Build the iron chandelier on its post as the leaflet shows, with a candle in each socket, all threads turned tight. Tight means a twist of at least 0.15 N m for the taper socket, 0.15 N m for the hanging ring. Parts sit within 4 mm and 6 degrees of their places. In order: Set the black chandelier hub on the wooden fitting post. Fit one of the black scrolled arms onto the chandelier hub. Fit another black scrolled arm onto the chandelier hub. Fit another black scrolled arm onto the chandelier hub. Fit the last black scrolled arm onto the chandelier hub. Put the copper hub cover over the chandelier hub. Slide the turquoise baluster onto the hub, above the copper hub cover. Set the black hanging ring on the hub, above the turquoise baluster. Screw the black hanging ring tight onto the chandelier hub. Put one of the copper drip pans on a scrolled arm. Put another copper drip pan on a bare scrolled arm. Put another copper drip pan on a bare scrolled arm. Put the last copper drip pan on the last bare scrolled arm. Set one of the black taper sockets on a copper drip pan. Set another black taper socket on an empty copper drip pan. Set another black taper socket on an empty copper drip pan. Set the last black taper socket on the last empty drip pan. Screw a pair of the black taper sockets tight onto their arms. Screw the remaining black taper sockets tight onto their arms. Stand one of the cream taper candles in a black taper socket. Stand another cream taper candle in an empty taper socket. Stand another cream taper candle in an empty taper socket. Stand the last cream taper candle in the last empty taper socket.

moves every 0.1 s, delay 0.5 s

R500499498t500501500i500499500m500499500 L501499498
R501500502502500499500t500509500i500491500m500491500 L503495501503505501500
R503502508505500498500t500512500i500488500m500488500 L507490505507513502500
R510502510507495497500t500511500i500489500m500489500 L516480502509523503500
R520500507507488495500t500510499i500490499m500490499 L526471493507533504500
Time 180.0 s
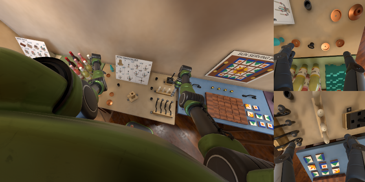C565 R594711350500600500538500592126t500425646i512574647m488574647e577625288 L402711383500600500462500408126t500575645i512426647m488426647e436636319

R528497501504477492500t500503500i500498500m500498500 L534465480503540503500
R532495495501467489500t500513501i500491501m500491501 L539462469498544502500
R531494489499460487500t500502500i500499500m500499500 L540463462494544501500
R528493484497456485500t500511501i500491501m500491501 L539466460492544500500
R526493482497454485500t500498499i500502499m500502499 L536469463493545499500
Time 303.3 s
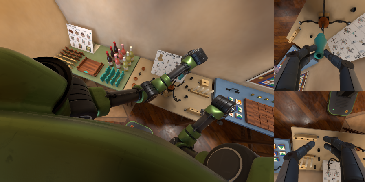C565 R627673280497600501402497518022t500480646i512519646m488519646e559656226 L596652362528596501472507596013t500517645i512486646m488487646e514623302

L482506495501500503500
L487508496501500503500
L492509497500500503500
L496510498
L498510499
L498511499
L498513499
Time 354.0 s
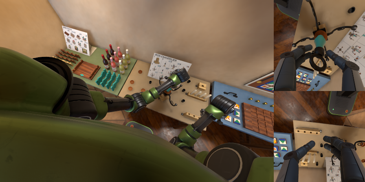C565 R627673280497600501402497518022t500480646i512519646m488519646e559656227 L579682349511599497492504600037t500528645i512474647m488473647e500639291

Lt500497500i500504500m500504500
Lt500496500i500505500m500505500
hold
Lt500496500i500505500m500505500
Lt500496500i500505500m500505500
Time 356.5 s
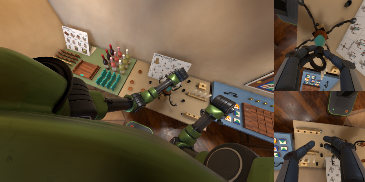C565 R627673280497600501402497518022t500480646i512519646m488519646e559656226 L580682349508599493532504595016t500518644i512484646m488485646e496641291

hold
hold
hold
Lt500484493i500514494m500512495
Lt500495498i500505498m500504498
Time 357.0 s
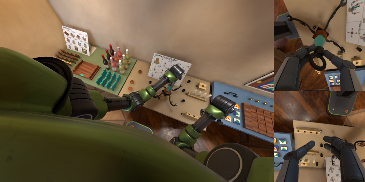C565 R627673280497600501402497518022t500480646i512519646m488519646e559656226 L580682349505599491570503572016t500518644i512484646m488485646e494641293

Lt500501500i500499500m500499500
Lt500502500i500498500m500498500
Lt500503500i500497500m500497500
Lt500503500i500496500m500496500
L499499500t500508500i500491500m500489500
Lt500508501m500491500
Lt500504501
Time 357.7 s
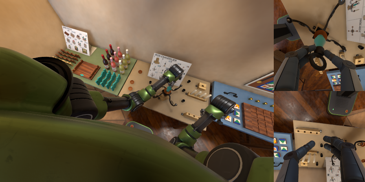C565 R627673280497600501402497518022t500480646i512519646m488519646e559656227 L580682349505599490571503571020t500520644i512482646m488484646e494641293

Lt500501501i500498500
L498499499500498500500
L498499499500489500500
L498499499500476500500
L498499498500461500500
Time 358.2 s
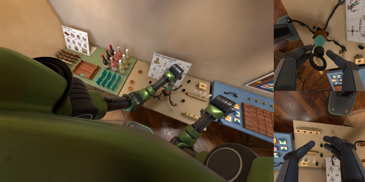C565 R627673280497600501402497518022t500480646i512519646m488519646e559656227 L580682349505599490571503570038t500528645i512473646m488474646e495641293

L498499498501449500500
L498498499501442500500
L498498499501440500500
L499498499501446500500
L499498499501455500500
L499498500501470501500
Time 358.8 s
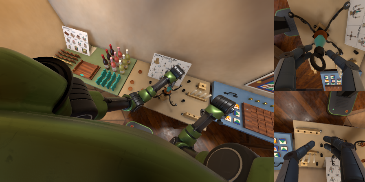C565 R627673280497600501402497518022t500480646i512519646m488519646e559656227 L580682349507599491548504588038t500528645i512473646m488473646e496641291

hold
hold
hold
hold
hold
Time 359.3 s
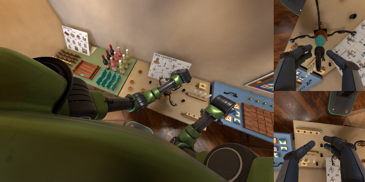C565 R627673280497600501402497518022t500480646i512519646m488519646e559656227 L579682349511599499475504597038t500528645i512473646m488473646e503637291

Lt500495500i500505500m500504500
hold
Lt500495500
Lt500495500i500505500m500504500
Lt500495500i500504500m500504500
Lt500495500i500505500
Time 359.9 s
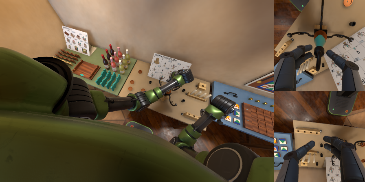C565 R627673280497600501402497518022t500480646i512519646m488519646e559656227 L580681349510599500467503594036t500527645i512474646m488473646e504636292

Lt500501500i500505500m500504501
Li500505500m500504500
Li500499500m500504500
Li500499500m500505500
Lt500499500m500505500
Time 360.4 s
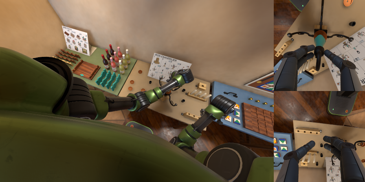C565 R627673280497600501402497518022t500480646i512519646m488519646e559656227 L580681349510599500467503594023t500520646i512481646m488480646e504636292

Li500501500m500500499
Lt500491497i500507498m500505498
Lt500485494i500512496m500510496
Lt500485494m500511496
L498499499t500485494i500512495m500513495
L498499499500505499500i500513495
L498499499500513499500
L498499499500524500500
L498499499500535500500t500483493i500514494m500514494
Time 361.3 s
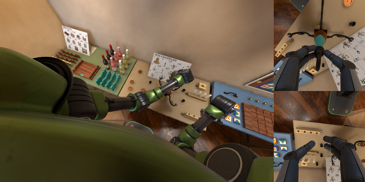C565 R627673280497600501402497518022t500480646i512519646m488519646e559656227 L580681349510599500467503594018t500519645i512484646m488484646e504636292

L499499500500542500500t500480492i500516494m500515494
L499499500500545499500t500478490i500518493m500517493
L498499500501543499500m500515494
L498499499501538499500t500480491
L497499499501529499500i500519492
L497500500500518499500
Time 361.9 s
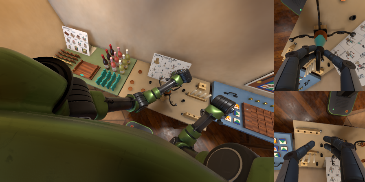C565 R627673280497600501402497518022t500480646i512519646m488519646e559656226 L580681349510599497494504600017t500519644i512484646m488486646e500639291

Lt500481492i500522491m500512494
L496500500500504500500
hold
hold
L496500500500497500500
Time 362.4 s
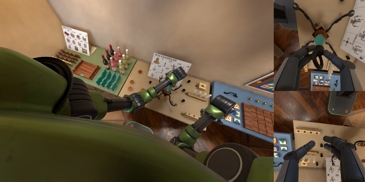C565 R627673280497600501402497518022t500480646i512519646m488519646e558656227 L580681349508599493544503590015t500518644i512482647m488488645e495641292

L496500500500495500500
L496500500500495500500
Li500523490m500510495
hold
hold
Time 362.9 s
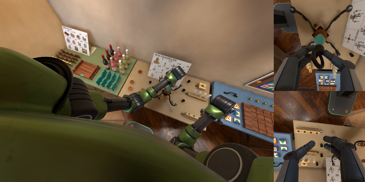C565 R627673281497600501402497518022t500480646i512519646m488519646e558656227 L580681349508599493549503587014t500517644i512482647m488490645e495642292

hold
Lt500490497i500512496m500505498
Lt500499500i500501500m500501500
Lt500501500i500499500m500498500
Lt500503500i500498500m500497500
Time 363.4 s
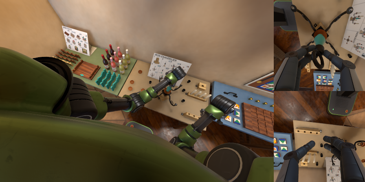C565 R627673281497600501402497518022t500480646i512519646m488519646e559656227 L580681349508599493545503589017t500519644i512481647m488489646e495641292

Lt500503500i500497500m500496500
Lt500509500i500491499m500487500
Lt500520501i500484500m500479501
Lt500527501i500478500m500467500
Lt500518501m500476500
Lt500508500m500487500
Lm500498500
hold
L499493499
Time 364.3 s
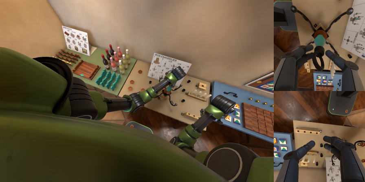C565 R627673280497600501402497518022t500480646i512519646m488519646e559656227 L580681349508599493545503589044t500532645i512470647m488473646e495642291

L498482499
L498471499
L498464499
L495464500
L489467502500499501500
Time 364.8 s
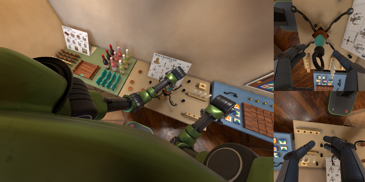C565 R627673280497600501402497518022t500480646i512519646m488519646e559656227 L580681349508599493545503589072t500545645i512456647m488456646e495642292

L479485505500497501500
L468511509500496502500
L460535511500495502500
L457549511501495502500
L457555511501495502500
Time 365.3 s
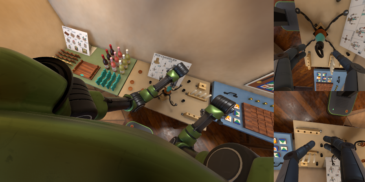C565 R627673280497600501402497518022t500480646i512519646m488519646e559656227 L579670349508599493545503590072t500545645i512456647m488456647e497640293

L458557510501495502500
L459557510501495502500
L460558510501495502500
L459558511501495502500
L459558511501494502500
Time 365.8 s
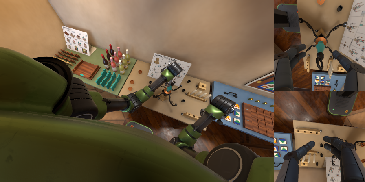C565 R627673280497600501402497518022t500480646i512519646m488519646e559656227 L566678353506600494539503592072t500545645i512456647m488456647e487646290

L458557511501494502500
L458556511501495502500
L457556510501495502500
L457556511501496502500
L457555511501496501500
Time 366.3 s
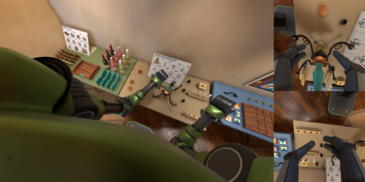C565 R627673280497600501402497518022t500480646i512519646m488519646e559656227 L550702358503600495532504595072t500545645i512456647m488456647e477650286

L458554511501496501500
L461548509
L467540508501498501500
L476528505
L486516503
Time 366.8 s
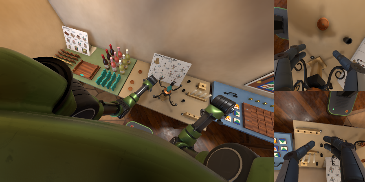C565 R628673280497600501402497518022t500480646i512519646m488519646e559656227 L533725363501600496525504597072t500545645i512456647m488456647e471652285

hold
hold
hold
hold
hold
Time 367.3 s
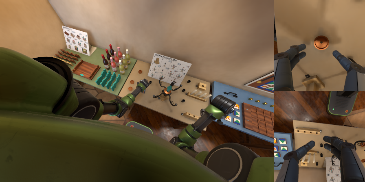C565 R628673280497600501402497518022t500480646i512519646m488519646e559656227 L520743366500600496522504598072t500545645i512456647m488456647e469652287

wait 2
L500506501500499500500
L500514503
L501519503
L500521502
L500520501
L499517500
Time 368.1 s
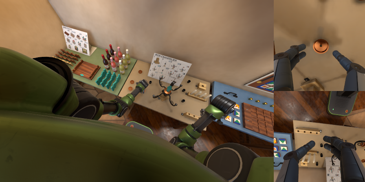C565 R628673280497600501402497518022t500480646i512519646m488519646e559656227 L519744367499600496522504598072t500545645i512456647m488456647e470652287

L499511499
hold
hold
hold
hold
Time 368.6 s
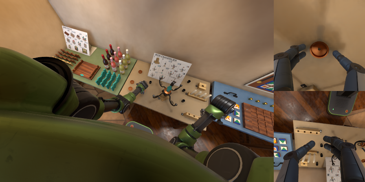C565 R628673280497600501402497518022t500480646i512519646m488519646e559656227 L519753367499600496521504598072t500545645i512456647m488456647e473649293

Lt500495500i500504500m500504500
Li500505500m500505500
Lm500505500
Lt500495500i500505500m500505500
Lt500495500i500505500m500505500
Lt500495500i500505500m500505500
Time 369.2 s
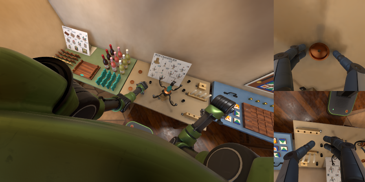C565 R628673280497600501402497518022t500480646i512519646m488519646e559656227 L519754368500600497521503598072t500545645i512456647m488456647e474649294

Lt500495500i500505500m500505500
Lt500495500i500505500m500505500
Li500505500m500505500
Lt500495501i500505500m500505500
Li500506500m500505500
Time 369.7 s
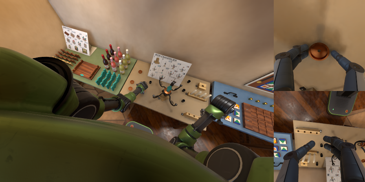C565 R628673280497600501402497518022t500480646i512519646m488519646e559656227 L519754368500600497521503598058t500539645i512464647m488464647e474649294

Lt500501500i500502500m500499500
Lt500495499i500504499m500504499
Lt500490498i500507498m500507498
Lt500485497i500510498m500511498
Li500509498
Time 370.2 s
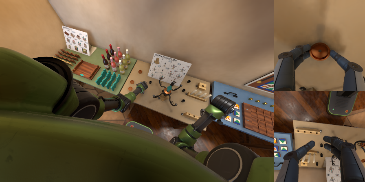C565 R628673280497600501402497518022t500480646i512519646m488519646e559656227 L519754368500600497521503598050t500536646i512470647m488469647e474649294

L499498499t500485497i500510498m500510498
L499487499
L500474499
L503456501t500487498m500511498
L508444502
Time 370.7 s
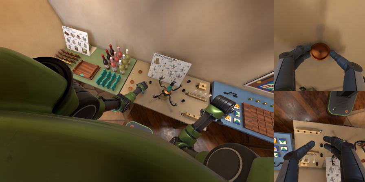C565 R628673280497600501402497518022t500480646i512519646m488519646e559656227 L519754368500600497521503598047t500535645i512471647m488470646e474649294

L520439506
L531440509500500500500
L541444513
L547447515
L551449516
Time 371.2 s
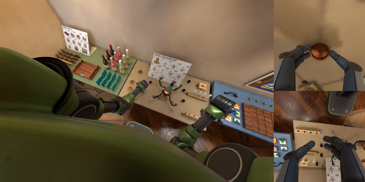C565 R628673280497600501402497518022t500480646i512519646m488519646e559656227 L520743368500600497521503598047t500534645i512471647m488470646e470651288

L552451517
L554454517
L555457518
L557462518
L557468518
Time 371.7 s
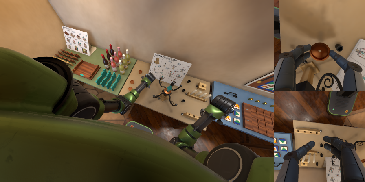C565 R628673280497600501402497518022t500480646i512519646m488519646e559656227 L536720373499600497521503598047t500534645i512471647m488470646e477648293

L552479516
L543488513
L527494509
hold
hold
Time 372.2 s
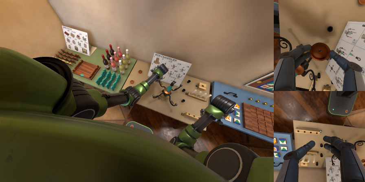C565 R627673280497600501402497518022t500480646i512519646m488519646e559656227 L559704381499600497521503598047t500534645i512471647m488470646e494636305

hold
hold
hold
hold
L499499499
